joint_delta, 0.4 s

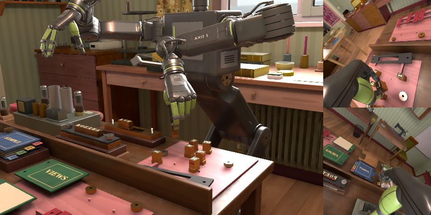R joints 93 28 -66 92 -119 97 -124, 562 -104 288, 0 0 -100, 100 0 0, 96, tips 15 -12 123, 21 106 124, 4 106 125, -13 107 122, -28 104 102. L joints 100 51 -110 118 60 -99 126, 456 287 100, 0 0 -100, -51 -86 0, 8, tips 15 -31 124, 16 -62 126, 7 -45 63, -10 -42 56, -22 -42 51. Torso joints 378. Base. Camera 1054 902 375, -65 -72 -25, -74 67 -3

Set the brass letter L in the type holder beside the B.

R501500501499501500499500 L487416523575456552412492t501491497i501509497m500500500r500500500l500500500 B500500500
